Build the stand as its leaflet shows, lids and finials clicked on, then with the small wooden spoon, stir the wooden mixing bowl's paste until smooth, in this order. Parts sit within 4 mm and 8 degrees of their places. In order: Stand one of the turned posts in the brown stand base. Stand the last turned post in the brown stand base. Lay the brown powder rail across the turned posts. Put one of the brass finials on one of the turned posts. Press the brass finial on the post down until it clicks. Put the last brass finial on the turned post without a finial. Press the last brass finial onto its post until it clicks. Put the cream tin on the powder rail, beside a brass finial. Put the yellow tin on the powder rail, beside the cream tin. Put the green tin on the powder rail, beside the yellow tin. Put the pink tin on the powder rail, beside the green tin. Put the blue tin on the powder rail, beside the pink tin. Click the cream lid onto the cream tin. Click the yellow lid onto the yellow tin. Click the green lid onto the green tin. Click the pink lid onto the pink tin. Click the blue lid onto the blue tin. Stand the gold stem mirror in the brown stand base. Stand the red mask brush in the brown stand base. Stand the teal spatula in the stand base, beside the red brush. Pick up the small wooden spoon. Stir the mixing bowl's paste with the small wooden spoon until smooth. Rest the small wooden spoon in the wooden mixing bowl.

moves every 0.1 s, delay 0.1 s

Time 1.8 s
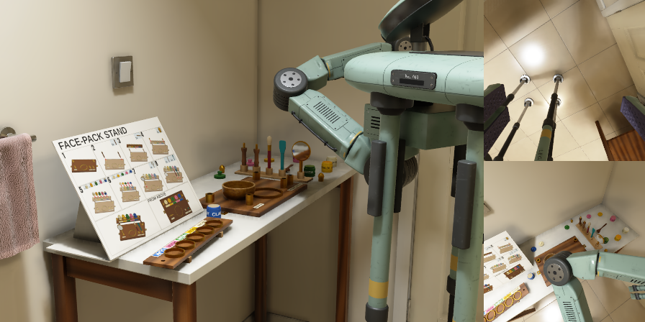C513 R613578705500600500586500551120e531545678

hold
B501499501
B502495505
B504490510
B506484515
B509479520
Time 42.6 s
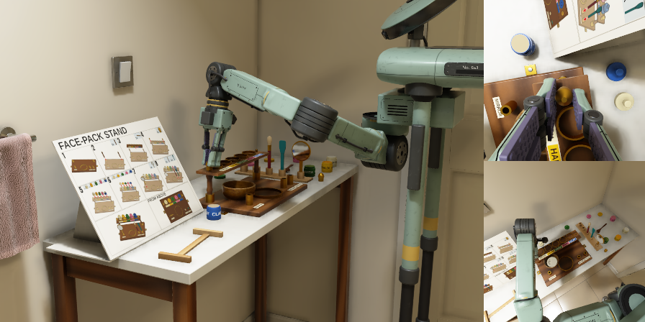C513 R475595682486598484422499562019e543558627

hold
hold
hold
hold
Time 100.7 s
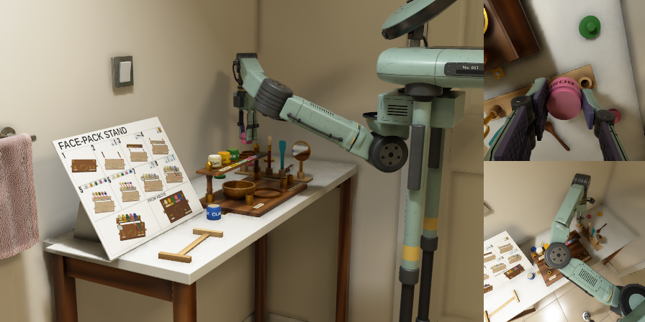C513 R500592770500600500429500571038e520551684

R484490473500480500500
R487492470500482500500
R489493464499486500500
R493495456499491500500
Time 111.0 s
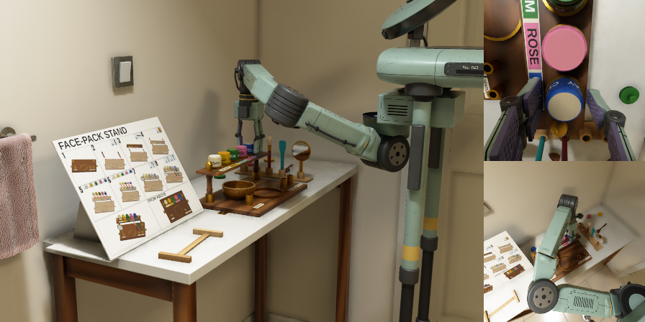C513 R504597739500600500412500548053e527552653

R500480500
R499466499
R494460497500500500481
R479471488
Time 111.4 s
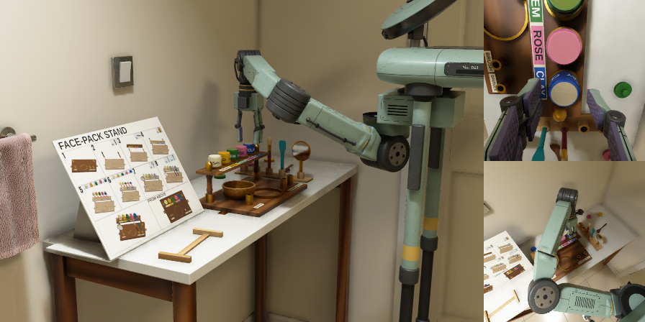C513 R503585738500600500412500548053e529548655

R462491478
R451506471
R450511471
R450513471
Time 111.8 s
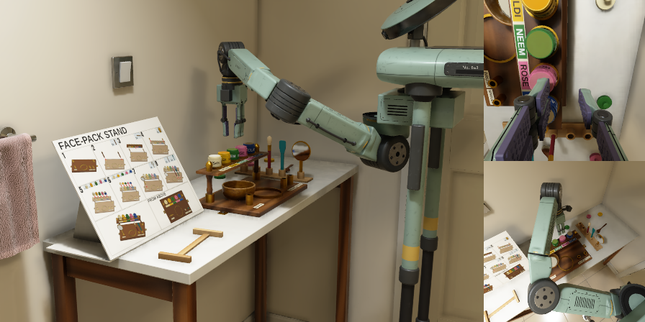C513 R485584728501600501412500548034e528551653

R450515471
R450517471
R452519473
R458529476
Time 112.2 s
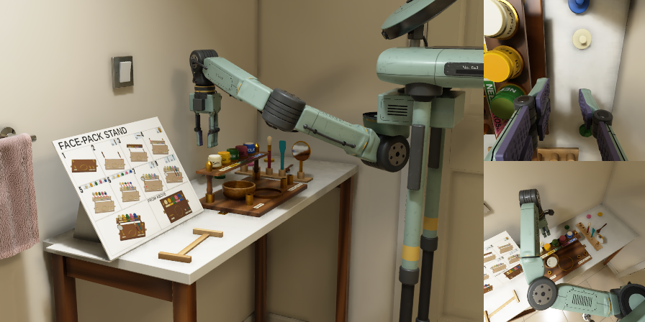C513 R466590717501600501412501548034e525557654

R464540480
R478548488
R489550494
R496542498
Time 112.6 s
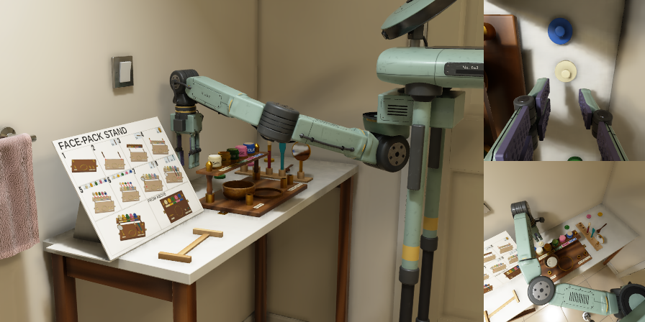C513 R455608711501600500412501548034e522566653

R499529500
R500515500
hold
hold
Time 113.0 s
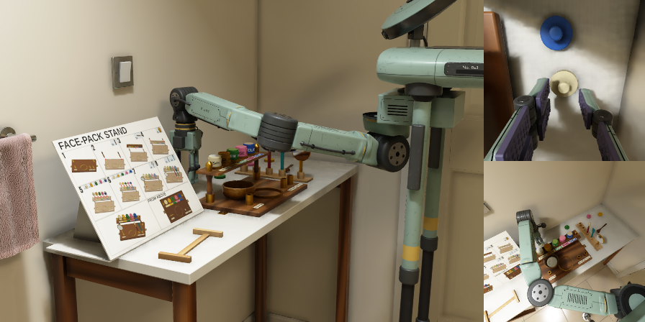C513 R455616711500600500412500548034e521570651

hold
R500508500
R500517500
R500522500
R500519500
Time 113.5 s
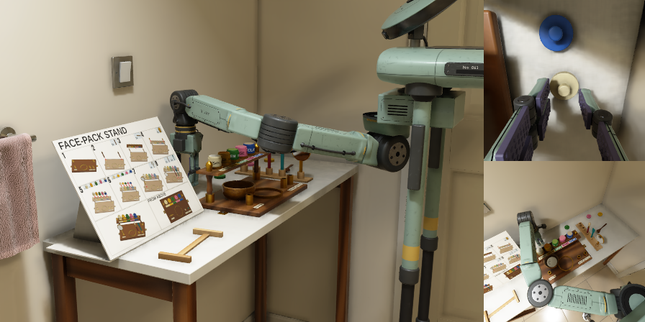C513 R455621711500600500412500548034e521572650

R501511500
hold
hold
R500501500500500500490
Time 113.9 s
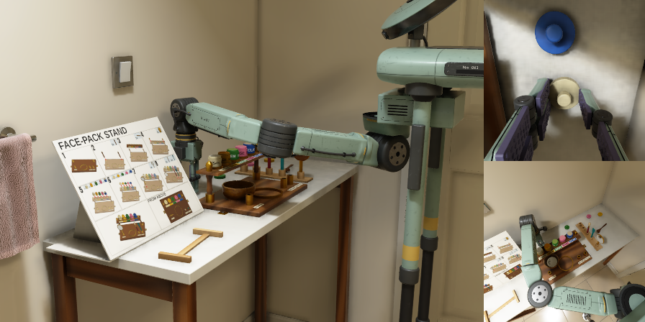C513 R455624711500600500412500548034e521574650

R500501500500500500490
R500501500500500500490
R499501500500500500479
hold
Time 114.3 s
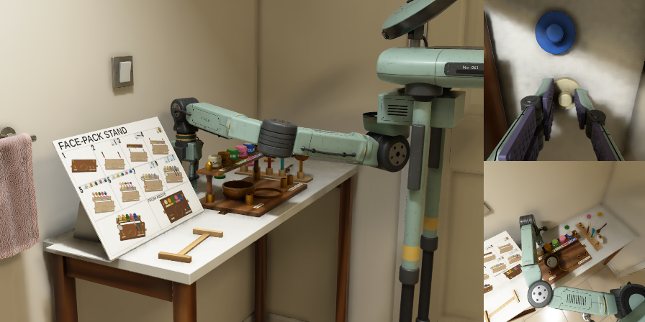C513 R455624711500600500412500548021e521574650

hold
R500501501
hold
hold
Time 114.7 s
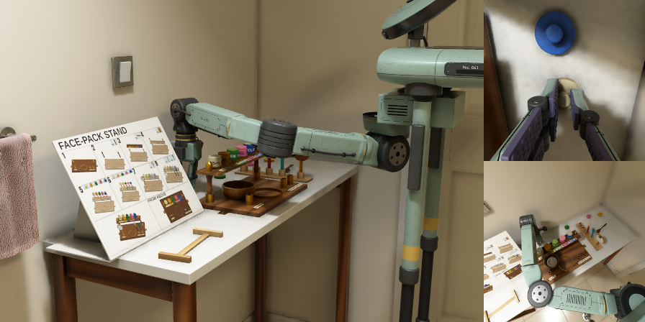C513 R455624711500600500412500548013e521574650

hold
R500499500
R500492500
R500482500
R500468500
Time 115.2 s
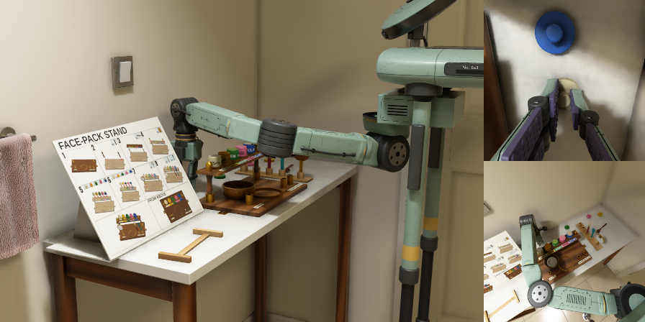C513 R455622711500600500412500548013e521572650

R501457500
R501448499
R504448497
R511449490
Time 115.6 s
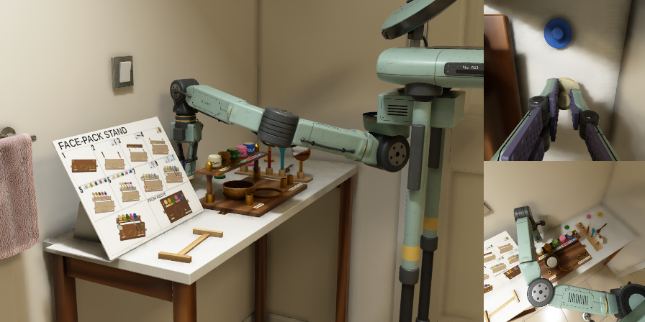C513 R455604710500600500412500548013e523562653

R519455484
R528463476
R533472471
R536480469
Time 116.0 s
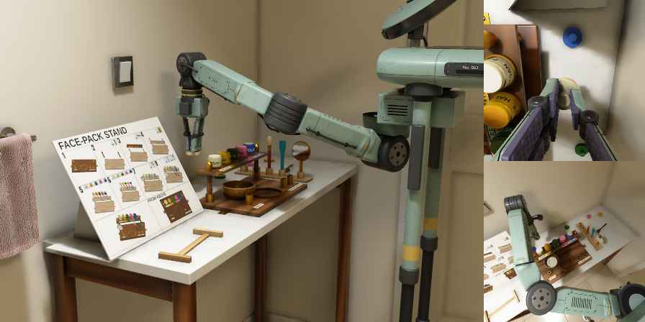C513 R464587703499600500412499548013e530555645

R534485471
R527490477
R519493484
R509497492
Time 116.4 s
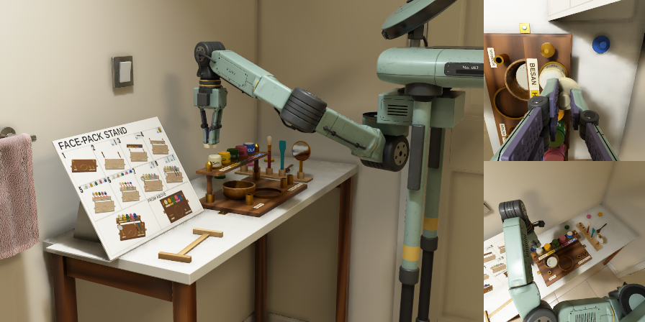C513 R476581693499600500412499548013e539553634

hold
hold
hold
R500509499
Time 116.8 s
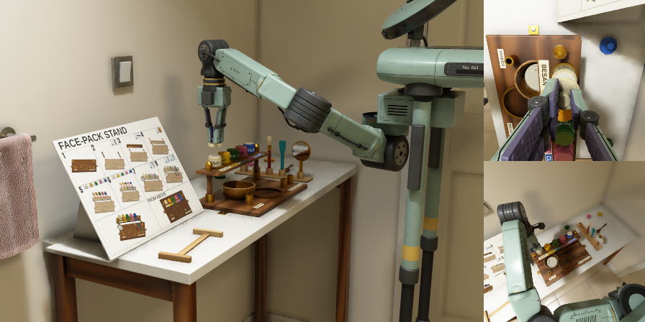C513 R478580691500600500412500548013e539553634

R500517499500500499500
R500520499
R500517500
R500514500
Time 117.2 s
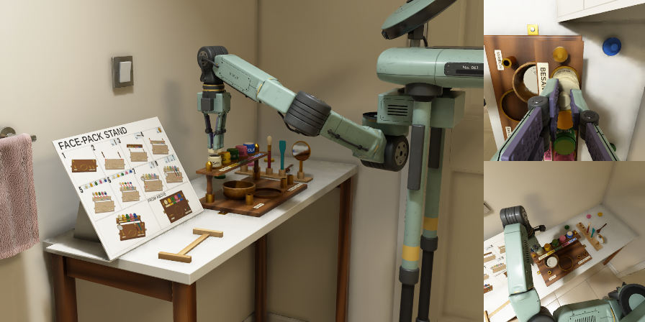C513 R478587691501600500412501548013e539556632

R500512500
R500512500
R500513500
R499514500
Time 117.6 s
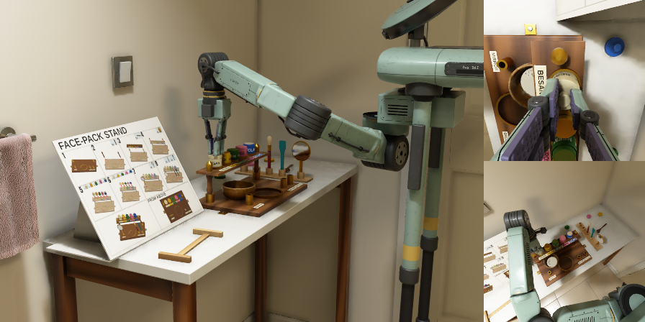C513 R478589691500600500412500548013e539557631

R499512500
R499508500
R499504500
R500499500
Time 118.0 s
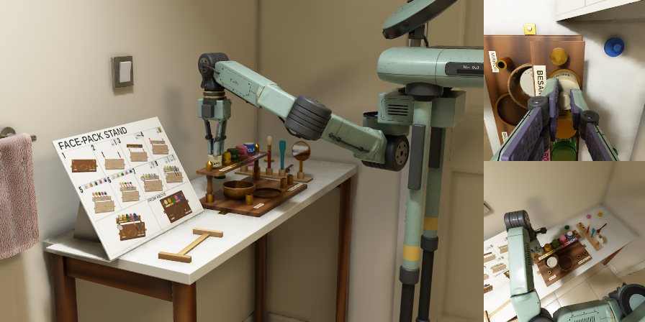C513 R478590691500600500412500548013e539557631

R500495500
hold
hold
R500499500
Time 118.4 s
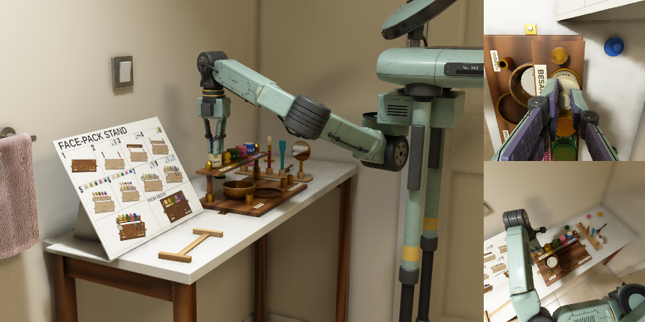C513 R478588691501600500412501548013e539557632

hold
hold
hold
R500503500
R500505500500500500516
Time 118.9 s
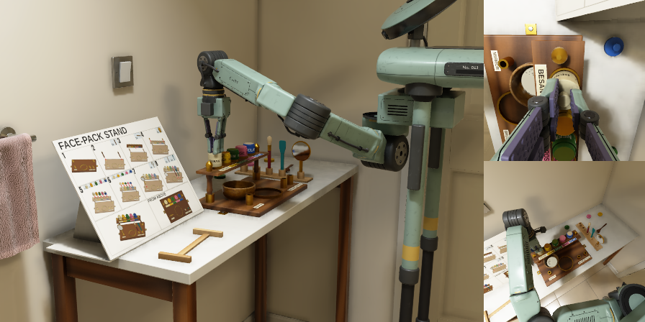C513 R478588691501600500412501548013e539557632

R500505499
hold
hold
hold
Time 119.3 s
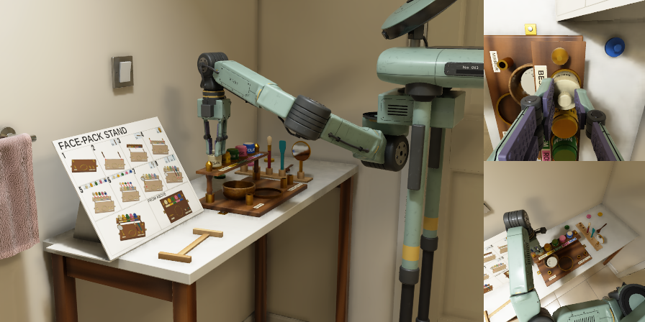C513 R478589691501600500412501548029e539557631

hold
R500500500
R499492501
R495482502
R485471507
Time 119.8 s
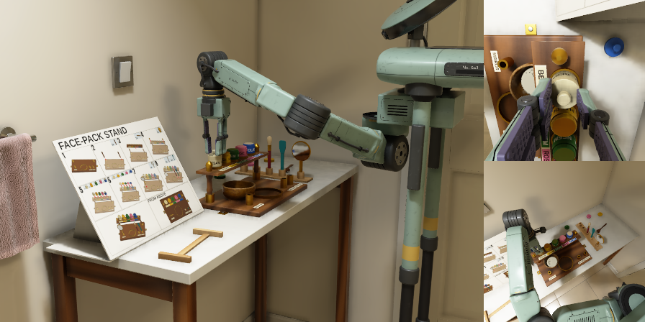C513 R477586691501600500412501548029e538556633

R477470515500500500505
R486482531
R501496545
R514508551
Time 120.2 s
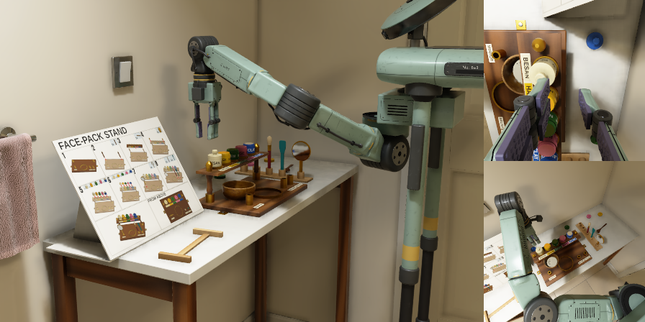C513 R472578703501600500412501548034e532551645

R519513551
R520515551e492497518
R521515552e491497521
R521514552
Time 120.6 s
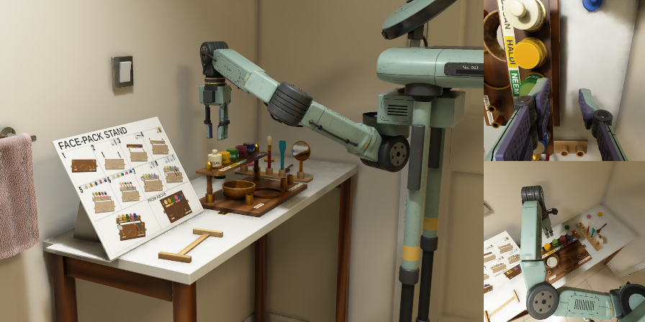C513 R480584723501600500412501548034e528550653

R521515552
R521515551
R521515551
R521515552
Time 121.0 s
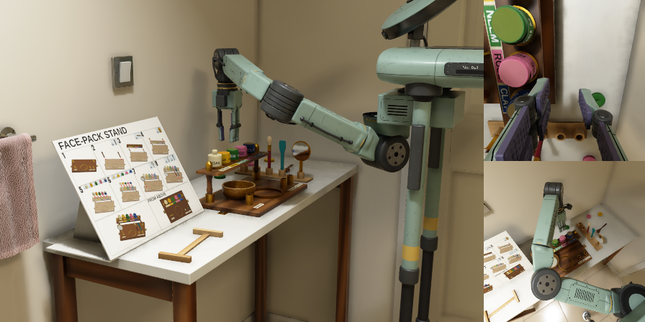C513 R489590744501600500412501548034e524551665

R520515551
R520515552
R520515550500500501500
R521515552
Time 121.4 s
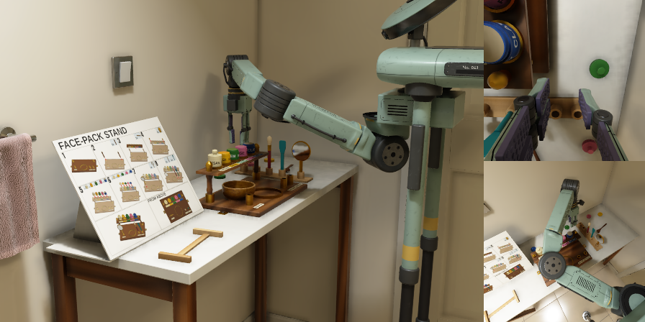C513 R497596765501600499412501548034e520552680

R521515551
R521515551501500500500
R521515552
R520515552
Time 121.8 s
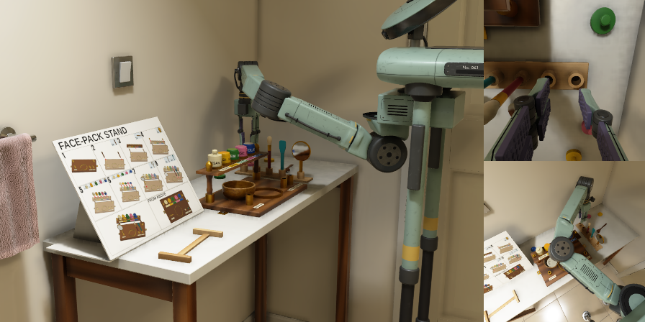C513 R506602786501600499412501547034e519554698

R521515552
R520515550
R520514551
R520515551
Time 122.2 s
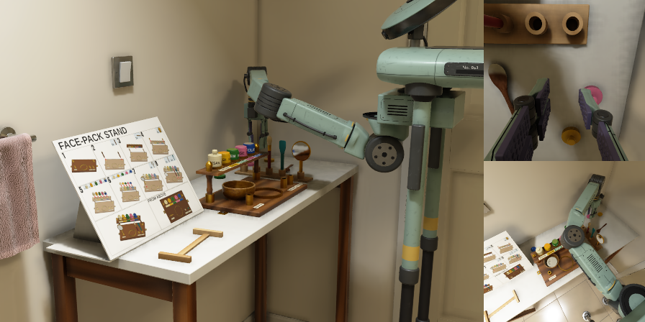C513 R514608807501600499412501547034e523558719

R521515551
R520514549
R517513545
R513510535
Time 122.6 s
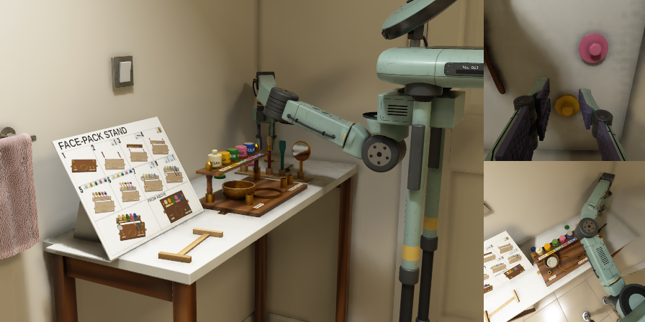C513 R522614827501600499412501547034e532564739

R509507524501500501500
R504503512
hold
hold
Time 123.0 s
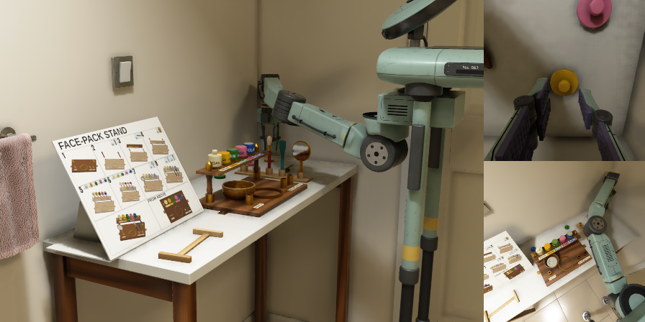C513 R525616834500600500412500547034e536566745

hold
R499508499
R499517498
R499522498
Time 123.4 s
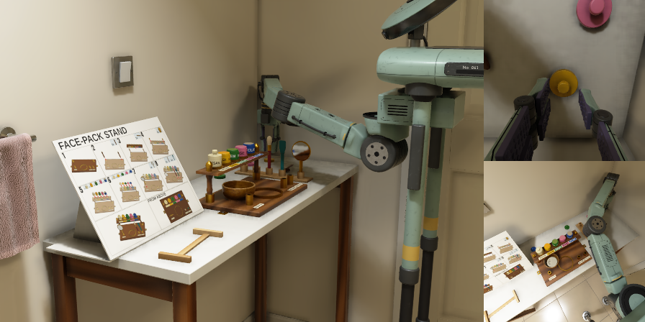C513 R525619833500600500412500548034e535567744

R500518499
R500510500
hold
R500501500
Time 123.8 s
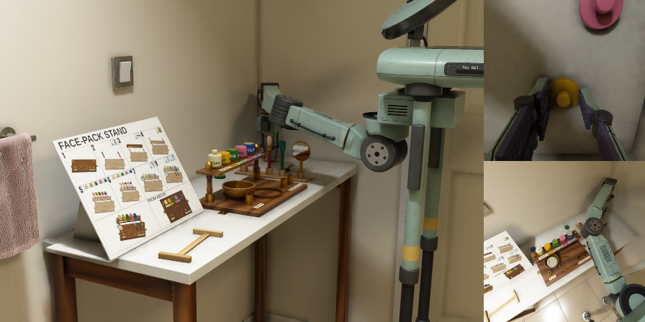C513 R525624833500600500412500547034e534569744

R500501500500500500474
hold
hold
hold
hold
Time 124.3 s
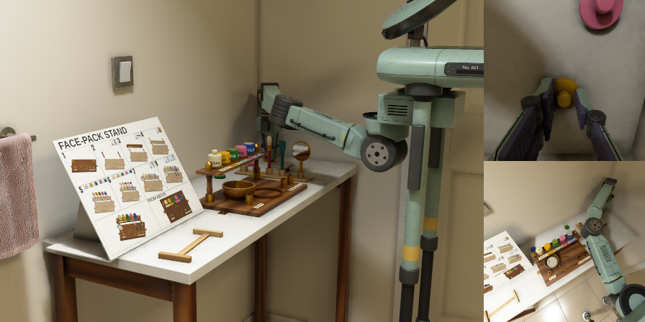C513 R525624833500600500412500547015e534569743

hold
hold
hold
hold
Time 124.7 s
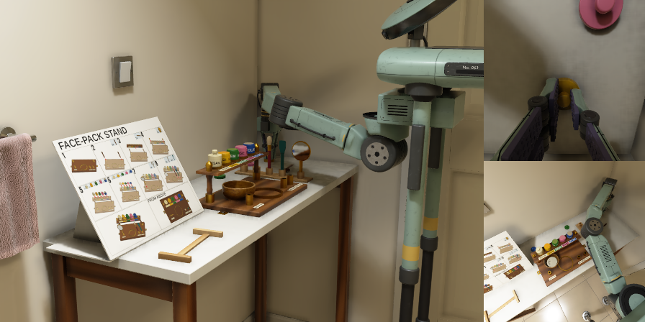C513 R525624833500600500412500547013e534569743

hold
R500499500
R498493497
R494486491
R484481478
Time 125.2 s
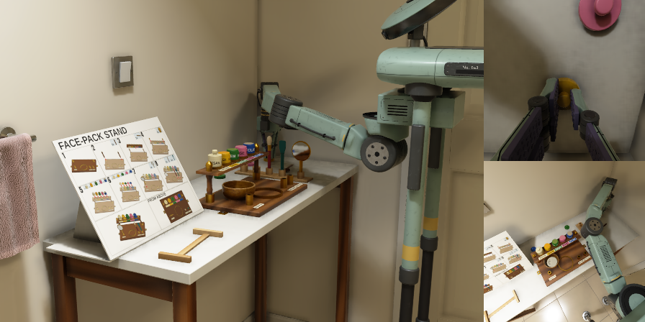C513 R524622832500600500412500548013e533568742

R474481466
R469480459
R469480456
R471479453
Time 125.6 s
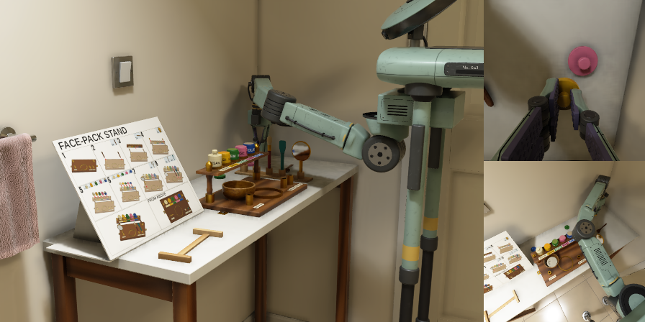C513 R512613816500600500412499547013e525562727

R475479452
R478478451
R481478450
R483478450
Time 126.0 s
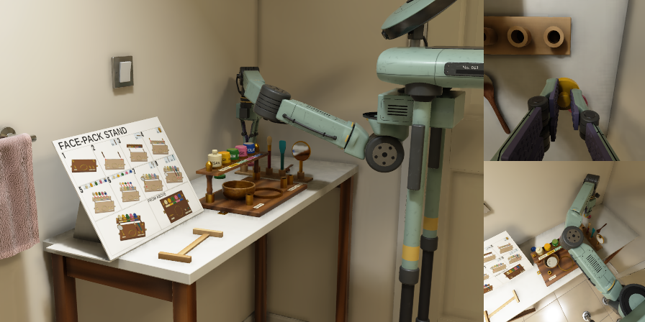C513 R503604796499600501412499547013e520557708

R484478449e498486456
R484478449e501486456
R484477448e503487457
R484477449
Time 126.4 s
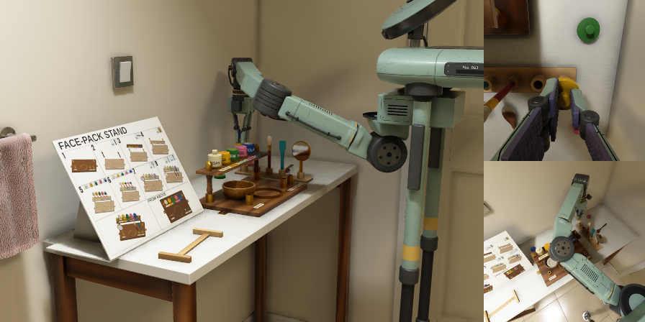C513 R496595775499600501412499547013e520551689

R484477448
R484478448
R484478449
R483478448
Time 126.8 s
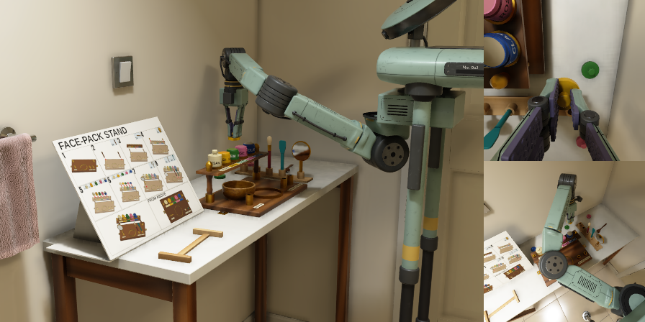C513 R490586754500600500412499547013e523548673

R484479448
R487482446
R490485444
R494491443
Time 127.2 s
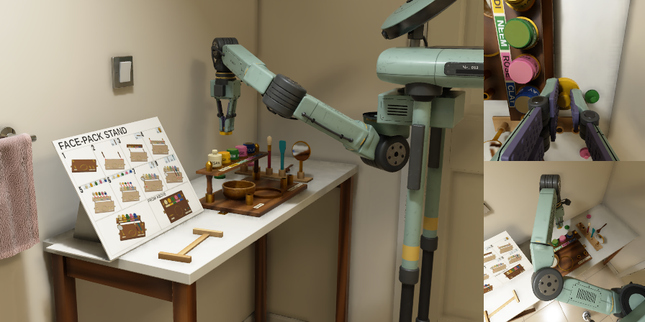C513 R484578732500600501412499547013e528547658

R497497443
R500501445
R502503449
R502506463
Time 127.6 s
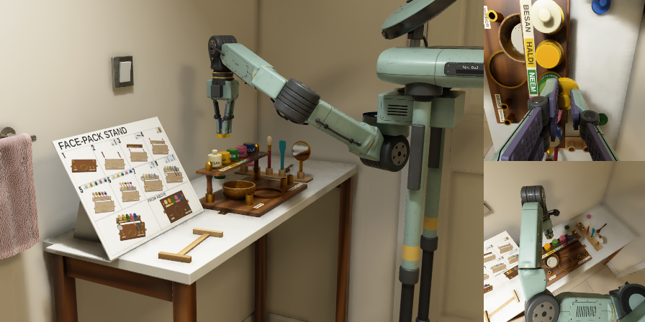C513 R484578709499600500412499548013e535549642

R501508476
R501506490
hold
hold
